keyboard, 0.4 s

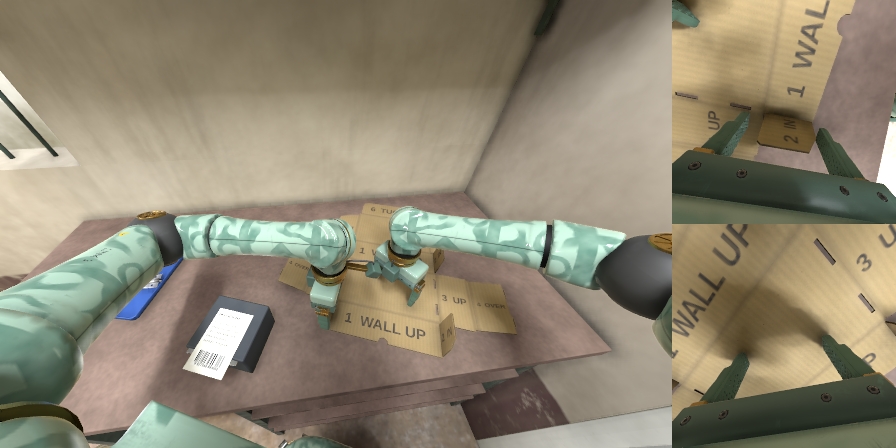R 149 511 313, 2 100 -1, 66 -3 -75, 98. L -12 489 255, 0 100 -1, -25 -1 -97, 89. Base. Head 15 43. Camera 1377, 0 68 73, 100 0 0

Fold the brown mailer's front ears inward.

L> d4 r18 w14
